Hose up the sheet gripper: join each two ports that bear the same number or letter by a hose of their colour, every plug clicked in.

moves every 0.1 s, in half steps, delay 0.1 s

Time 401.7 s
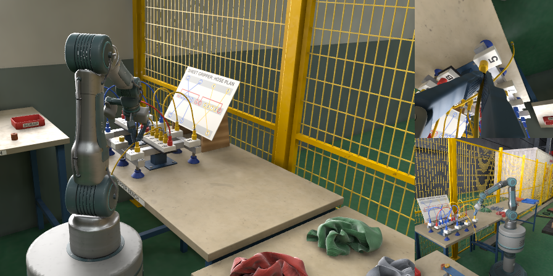C520 R430643639503593537402496517004e419540531

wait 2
R500508497
R500500497497500500516
R500498497
R500498497
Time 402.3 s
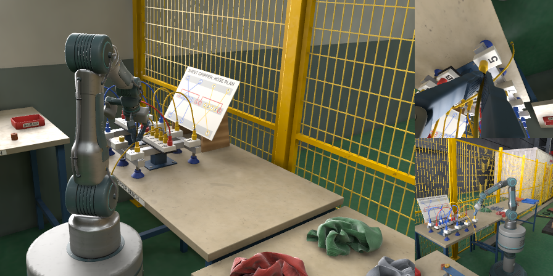C520 R430643639503593536402496517004e419540531

hold
R499498496
R493496497
R489492495500500500504
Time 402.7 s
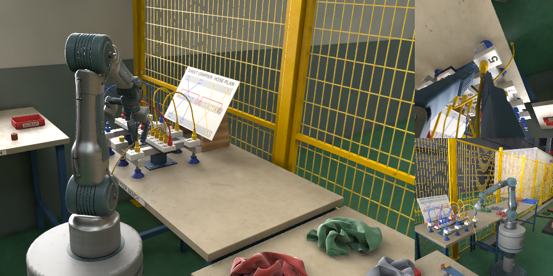C520 R430643639503593536402497517020e419540531

R486482478
R481474457498502501500
R451478439493514507500
R418492438486530515500
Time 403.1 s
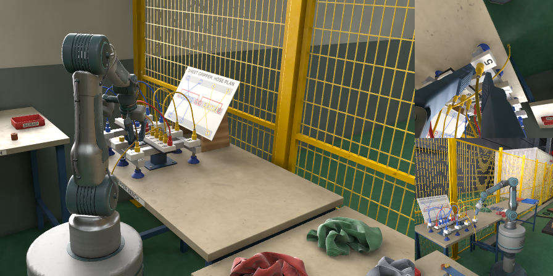C520 R427640634503594535402496518024e418540526

R399520459480542517500
R396542486479550512500
R404564517484554504500
R415574536489554498500
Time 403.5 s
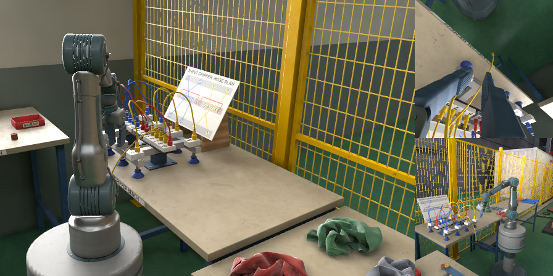C520 R411643627503597524410491543024e417540526

R432578549494552492500
R447576553501546487500
R464566546505536487500
R477550536507524490500
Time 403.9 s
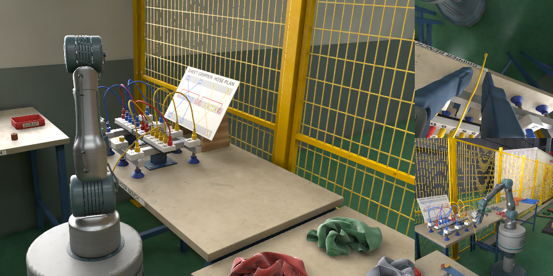C520 R395660637517597516434500575024e410544549

R490526520505512494500
R496508508503504498500
hold
R500498497
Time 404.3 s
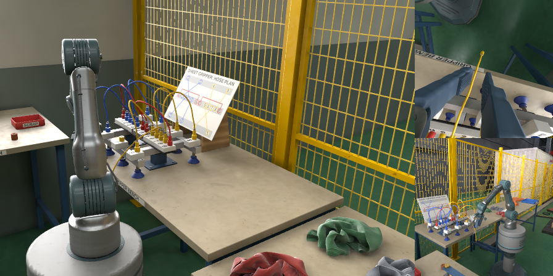C520 R393665640522596516440500580024e405547557

hold
R496514495
R486542488
R479574481498502501500
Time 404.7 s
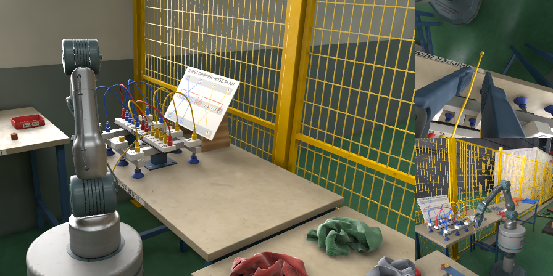C520 R393668640522596517440500580024e405547558

R475598476500502503500
R479614478500500503500
R488618484500498503500
R505606496
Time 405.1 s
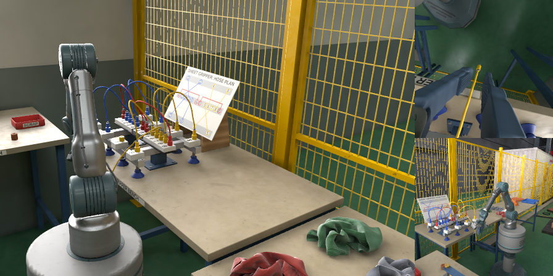C520 R388688636521596516440500580024e400552567

R523582511500500503500
R531556519
R530536521
R521520512
